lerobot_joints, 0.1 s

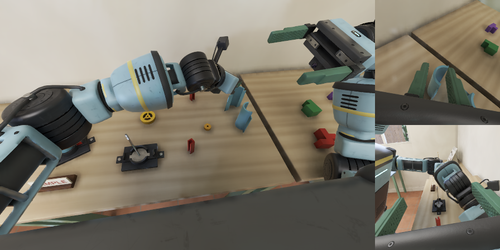R joints 60 35 11 112 -55 90 -40, 417 -241 308, -1 100 -7, 99 2 14, 110. L joints 107 0 -85 80 -129 40 34, 571 -229 140, 45 -74 -51, -85 -53 1, 30. Torso joints 409. Base. Head -8 54. Camera 185 -11 445, 58 -9 -81, -15 -99 0
{"right_j1.pos": 60.1, "right_j2.pos": 35.4, "right_j3.pos": 11.5, "right_j4.pos": 111.8, "right_j5.pos": -54.7, "right_j6.pos": 90.0, "right_j7.pos": -39.9, "right_grip.pos": 100, "left_j1.pos": 107.3, "left_j2.pos": -0.4, "left_j3.pos": -84.5, "left_j4.pos": 79.6, "left_j5.pos": -128.5, "left_j6.pos": 39.6, "left_j7.pos": 34.4, "left_grip.pos": 27, "t1.pos": 409.2, "forward.pos": 0.0, "left.pos": 0.0, "turn_left.pos": 0.0, "pan.pos": -8.4, "tilt.pos": 53.8}

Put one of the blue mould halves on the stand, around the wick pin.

{"right_j1.pos": 60.1, "right_j2.pos": 35.4, "right_j3.pos": 11.5, "right_j4.pos": 111.7, "right_j5.pos": -54.7, "right_j6.pos": 90.1, "right_j7.pos": -39.9, "right_grip.pos": 100, "left_j1.pos": 105.5, "left_j2.pos": -2.6, "left_j3.pos": -85.3, "left_j4.pos": 75.6, "left_j5.pos": -129.4, "left_j6.pos": 37.4, "left_j7.pos": 33.1, "left_grip.pos": 27, "t1.pos": 409.2, "forward.pos": -0.2, "left.pos": 0.1, "turn_left.pos": 0.0, "pan.pos": -8.3, "tilt.pos": 53.8}
